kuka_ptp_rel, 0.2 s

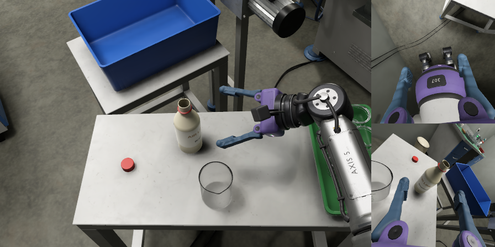R joints 15 65 0 63 -56 70 -102, 527 -580 147, 66 61 -43, 75 -55 37, 100. L joints 113 6 -79 91 -67 102 -91, 375 -37 360, 0 0 -100, 0 -100 0, 100. Torso joints 132. Camera 171 -345 747, 53 -22 -82, -50 -86 -9

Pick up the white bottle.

R: PTP_REL {A1 3.03, A2 -2.90, A3 -1.35, A4 -6.16, A5 3.22, A6 2.64, A7 4.90}
